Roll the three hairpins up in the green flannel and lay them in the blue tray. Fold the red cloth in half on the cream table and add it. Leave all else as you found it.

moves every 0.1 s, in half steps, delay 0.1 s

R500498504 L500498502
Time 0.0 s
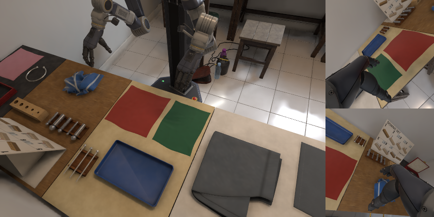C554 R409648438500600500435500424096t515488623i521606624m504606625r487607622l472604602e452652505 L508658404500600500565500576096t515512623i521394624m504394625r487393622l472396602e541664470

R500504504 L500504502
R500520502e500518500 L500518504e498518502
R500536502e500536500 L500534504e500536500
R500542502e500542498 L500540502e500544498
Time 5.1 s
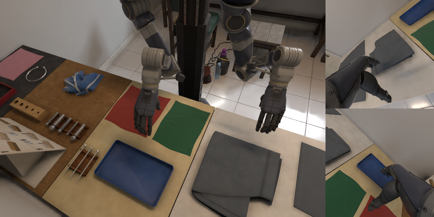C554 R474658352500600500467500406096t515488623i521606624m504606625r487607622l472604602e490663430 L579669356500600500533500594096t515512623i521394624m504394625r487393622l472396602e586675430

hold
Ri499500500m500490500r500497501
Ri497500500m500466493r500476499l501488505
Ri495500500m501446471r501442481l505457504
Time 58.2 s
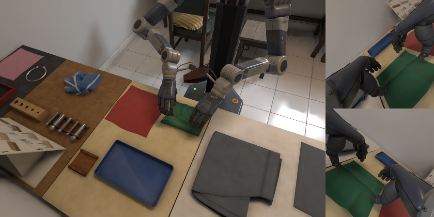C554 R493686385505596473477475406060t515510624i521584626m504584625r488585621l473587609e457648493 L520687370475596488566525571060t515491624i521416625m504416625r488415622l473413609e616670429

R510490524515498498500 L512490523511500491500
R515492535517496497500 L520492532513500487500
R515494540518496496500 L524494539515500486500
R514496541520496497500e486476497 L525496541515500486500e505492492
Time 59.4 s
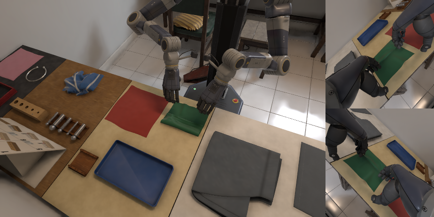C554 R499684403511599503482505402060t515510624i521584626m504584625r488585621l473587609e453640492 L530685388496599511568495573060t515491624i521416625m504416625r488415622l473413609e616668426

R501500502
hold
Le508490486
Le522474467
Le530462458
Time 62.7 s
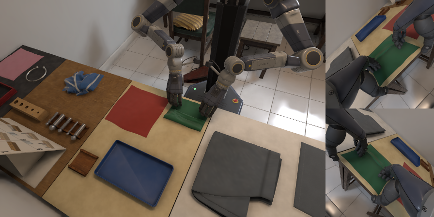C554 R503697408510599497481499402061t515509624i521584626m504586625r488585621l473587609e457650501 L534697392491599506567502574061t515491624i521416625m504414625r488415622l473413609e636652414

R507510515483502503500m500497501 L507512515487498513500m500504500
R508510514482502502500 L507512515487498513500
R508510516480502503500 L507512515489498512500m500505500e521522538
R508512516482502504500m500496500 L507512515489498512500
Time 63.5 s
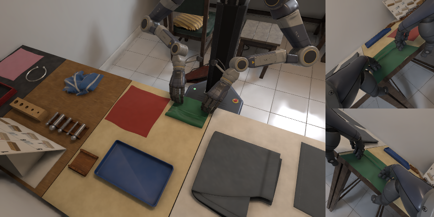C554 R505700412504594468479469407061t515509624i521584626m504585626r488585621l473587609e467662522 L536700397471594483562532572061t515491624i521416625m504415626r488415622l473413609e646663436

R508512516482502504500m500495499 L508512516489498512500
R508510516482502504500 L508512516487498510500
R508510514485502502500 L507510515489498509500
R506508510487502501500e524508527 L505508511490498511500e507508538
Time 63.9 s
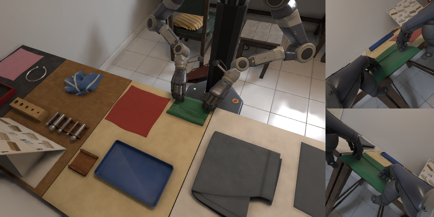C554 R507701415501589454479455413060t515509624i521584626m504584625r488585621l473587609e475666532 L537701400463589473557545569060t515491624i521416625m504416625r488415622l473413609e649666447

R504502507480504503500e520504525 L504504507485496514500e507506538
R502498503473504505500e519504523 L500500504479496520500e504506537
R501496497476502503500m500500501e512504511 L496496498482498516500m500501500
R496498490485500502500t500504500i500497500m500497500r500497500l500496500 L492496491489500509500t500497500i500503500m500503500r500503500l500503500e493504504
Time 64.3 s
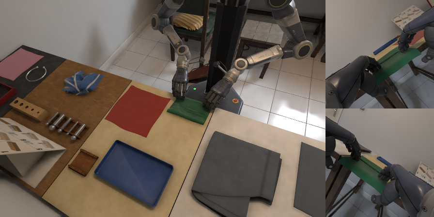C554 R507701415497580440479441422058t515509624i521584626m504581625r488585621l473587609e479667536 L537701400454580461550559563058t515491624i521416625m504420625r488415622l473413609e650668455

R493498485488502503500t500505500i500495500m500495500r500495500l500494500e504504491 L492498486493500507500t500495500i500505500m500505501r500505500l500505500e492504495
R493498485488502503500t500505500i500495500m500495500r500495500l500494500e500504488 L494500487491500508500t500495500r500505500e493506500
R496498490t500505500i500495500m500495500r500495500l500494500e495502489 L495498491t500495500i500505500m500505500r500505500l500504500e495502496
R500494496t500504500i500495500m500495500r500495500l500494500e491496489 L498494497t500496500i500505500m500506500r500505500l500505500e497498488
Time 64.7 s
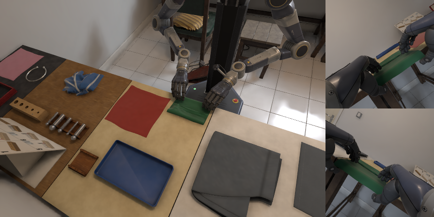C554 R506701412495574433479434428048t515514624i521579626m504576625r488580621l473580609e479667534 L535701397449574456546566559049t515486624i521420625m504425626r488420622l473418609e648669454

R499492498503500498500t500504500i500495500m500495500r500495500l500495500 L499492498502500499500t500496500i500505500m500506500r500505500e501494483
R500492500506500499500t500504500i500494500m500495500r500495500l500495500 L500492500505500497500t500496500i500505500m500505500r500505500l500504500e503494479
R501494502509500499500t500504500i500494500m500495500r500495500l500495500 L501494502507500493500t500496500i500505500m500506500r500505500l500505500
R501494502511498498500t500504500i500494500m500495500r500496500l500495500 L501494502509500492500t500496500i500505500m500505500r500506500
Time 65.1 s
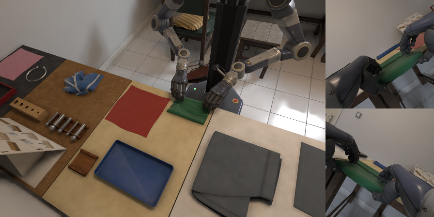C554 R506700411496576436479436426037t515519624i521572626m504570625r488573621l473573609e478667533 L535700396451576458547564561037t515481624i521427625m504432625r488427622l472424609e649667450

R501492502512498497500t500504500i500494500m500495500r500496500l500495500 L501492502509500492500t500495500i500505500m500505500r500506500l500505500
R501492502512498497500t500504500i500494500m500495500r500496500l500495500 L501494502508502490500t500495500i500505500m500506500r500506500l500505500
R501494502511498498500t500504500i500494500m500495500r500496500l500495500 L499494503509502492500t500495500i500505500m500506500r500506500l500505500
R504496502511498498500t500505500i500494500m500495500r500496500l500495500 L500494504507502493500t500495500i500506500m500506500r500506500l500505500
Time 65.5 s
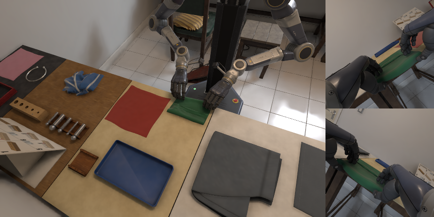C554 R506699412499582443479444420025t515524624i521564626m504563625r488568621l473566609e473665530 L535699397456582464552556565024t515476625i521433626m504439626r488434622l472431609e649665444

R502496503511500498500t500505500i500494500m500495500r500496500l500495500 L500494504507502493500t500495500i500506500m500506500r500506500l500505500
R505494504511500498500t500505500i500494500m500495500r500496500l500495500 L500496504507500493500t500495500i500506500m500506500r500506500l500505500
R505494504509498499500t499505500i500494500m500495500r500496500l500495500e490494487 L500496504506500494500t500495500i500506500m500506499r500506500l500505500
R502498503507498500500t499505500i500493500m500495500r500496500l500495500 L501498506504500495500t500495500i500506500m500502499r500506500l500505500
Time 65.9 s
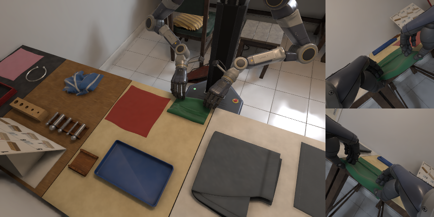C554 R507698412500586450479451416012t516530624i521557626m504557625r488563621l472560609e470663527 L535698398460586469555549567012t515470625i521441626m504445626r488442622l472437609e649663439

R502496503504500500500t500505500i500493499m500495500r500496500l500495500 L501498506504500495500t500495500i500506500r500506500l500506500
R505496504504500500500t500505500i500492498m500495500r500496500l500495500 L500498504505502497500t500494500i500506500r500506499l500506500
R505498504500500500500t500505500m500494500r500496500l500495500 L500498504500500500500t500494500i500507499r500506499l501506500
R503498505496500500500t500505500m500495499r500495500l500495500 L503498505497500502500t500494500i500507498l501506500
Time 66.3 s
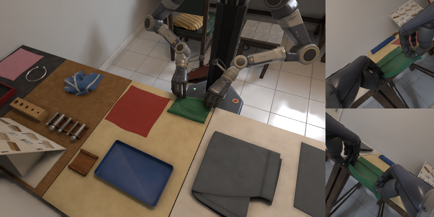C554 R507697413501588453479454414000t515536625i521548625m504551626r488558621l472553609e469662526 L535698398462588472557546568002t515464625i521448626m504446625r488450622l472444609e649662437

R503500508493502500500t500506500m500496499r500495500 L504498507494500506500t500495499i500504499m500502500l500506500
R504500507491502501500t500507500r500495500 L503498508493498507500t501490497i500507498m500504499
Rt500508499r500495500 Lt501489496i499508497m500505499
Rt500508499r500495500 Lt501488496
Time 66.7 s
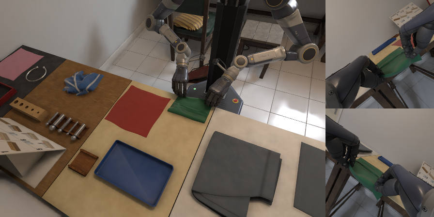C554 R508697414500586448478449416000t514539626i522549625m504548626r488551622l472549609e471664529 L536697400459586468554551567000t515461625i521450626m504449625r488453621l472451610e649664441

R500498500503500501500t501509497i499494498m500497499 L500498500502502499500i499509497m500502499
R499494498506498499500t502514495i498491497m501496498 L499494498505502497500t502488496
R498490497509498499500i499492497 L499490498507500493500t502487496
R499490498511500498500t502514495i499492497e492498484 L499490498509500492500m500502499
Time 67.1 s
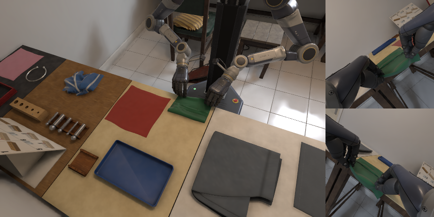C554 R508697413501587451479452415000t514541625i521549625m504547626r488547622l472549609e469662526 L535697399461587471556548568000t515461625i522450625m504451624r488453621l472451609e649663438

R499490498511500498500t502516495i499492497m500496498e495498484 L500490496507502493500t501486495i499509496
R499490498511498498500t502516495i498491497e487492480 L501488497507502493500e492492476
R499490498511498498500t502518494i498490496 L499488498507500493500t501486495i498510496
R499490498511498498500t502518494 L499490498507500493500t501486495
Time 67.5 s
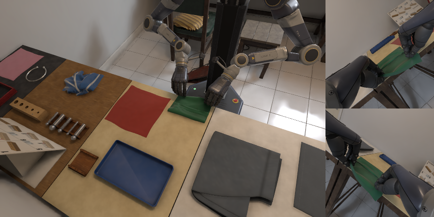C554 R507695413502591459479460411000t514543625i521550626m504547626r488547622l472549609e466661522 L535695399466591477559540570000t515460625i523449626m504451624r488453621l472451609e647661432

R498488497511500498500t501500499i500501500m500503500r500504500l501504500 L498490497507502493500
R498488497511500498500i500501500 L498490497509502492500t502485495
R499490498511498498500 L499490498509502492500i499511495m501502499
R499490498511498498500t501503499 L499490498507500493500
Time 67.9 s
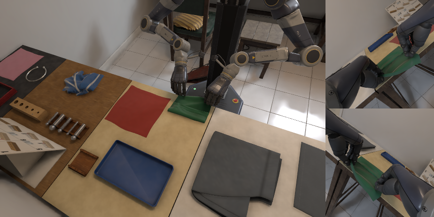C554 R507693412504594466479468408000t514540625i521549625m504550626r488551621l473553609e463658517 L535693398471594483562532572000t514460625i521449626m504451624r488453621l472451609e645657425

R498490497511500498500t501504499i500501500 L500490496507500493500t502484494
R498490497511498498500m500500499 L498490497507502493500i497512495m500503499
R499492498511498498500 L499490498507502493500
R499492498509500499500 L500492500506500494500t502484494i498513495
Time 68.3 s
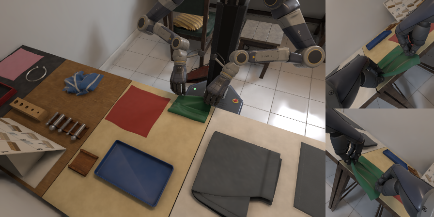C554 R506691411506597475480476405000t514540625i521549625m504550625r488551622l473553609e460655511 L534691397476596489564524573000t514459624i521449626m504451625r488453621l472451609e643654420

Rt501505498 L500494500504500495500
hold
R501498502500500500500i501501500m500499500 Lt502483493
Lt502482493
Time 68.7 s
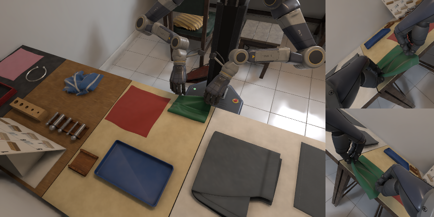C554 R506690411506597478480479404000t513540625i521549625m504550625r488551622l473553609e459654510 L534690397479597492565520574000t515460625i522449626m504451625r488453621l472451609e642653418

Li498513495
Ri500502500
Lt502481493m501504499
Rt501504499 Lm500504498
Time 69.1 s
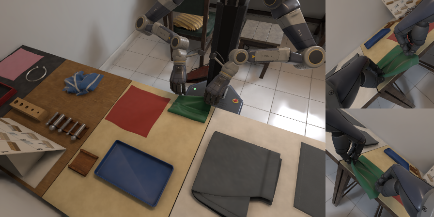C554 R506690411506597478480479404000t513540625i521549625m504550625r488551622l473553609e459654510 L534690397479597492565520574000t515460625i524450626m504452625r488453621l472451609e642653418

Li496512495m500504498
hold
hold
hold
hold
hold
hold
hold
hold
Rt501504499
hold
Ri501503500
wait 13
R504502510497500499500
R508504516494500501500t501498500i501509502m500505501r499505501l498504501
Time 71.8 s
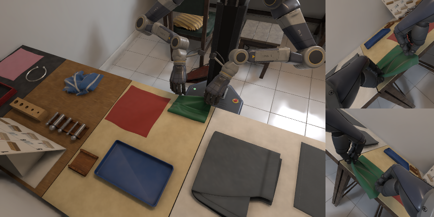C554 R507690412507597477480479404000t513540625i522549625m504550625r488551622l473553609e459655511 L534690397479597492565520574000t514460625i522449626m504452625r488453621l472451609e642653418

R513504520492500503500t501484501i501521503m500517502r499517502l496516502
R513504520492500503500t501471500i501531501m500528501r500527501l500527501
R511504521492502503500t500472499i500529499m500527499r501527499l501524499
R513504520491502501500i499519497m500518498l501515498
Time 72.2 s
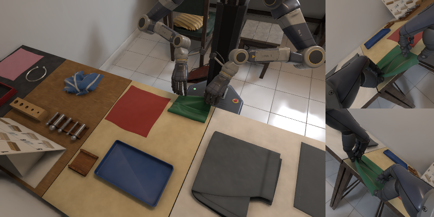C554 R509692416505596471479473406047t514515625i523577628m504576626r487578623l471579611e462658517 L534690397479597492565520574000t514460625i522449626m504452625r488453621l472451609e642653418

R508506514491500501500t500493499i499508498l501508498
R504510507491500501500
R502510503491502501500t501500500l501502500
R501510502491502501500t501501500
